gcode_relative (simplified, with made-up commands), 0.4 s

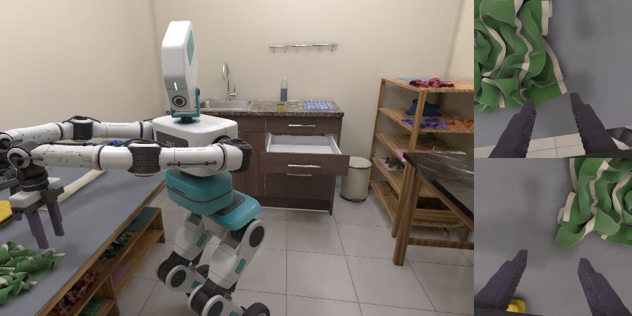R 650 -188 871, 15 -4 -99, 83 54 11, 71. L 569 -15 855, 0 0 -100, -83 -56 0, 49. Base. Camera 679 865 1351, -66 -66 -35, -70 72 -2

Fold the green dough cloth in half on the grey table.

T1 G91 G1 X13.4 Y16.4 Z-19.8 A-1.3 B0.3 C1.3 S71.1
T2 G91 G1 X7.1 Y1.6 Z-23.0 A0.0 B0.2 C0.0 S49.0
